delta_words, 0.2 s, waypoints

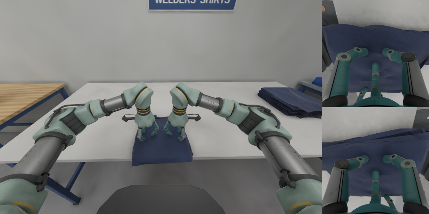R 81 445 375, 0 100 0, -57 0 -82, 41, tips 0 -28 146, 25 14 146, -25 14 146. L -74 444 371, 0 100 0, -58 1 82, 40, tips 0 28 147, 24 -14 147, -24 -14 147. Base. Head 0 36. Camera 497, 0 59 81, 100 0 0

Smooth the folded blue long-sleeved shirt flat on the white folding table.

R down 1i500500500m500500500 L down 1i500500499m500500500 B500500500 E500500
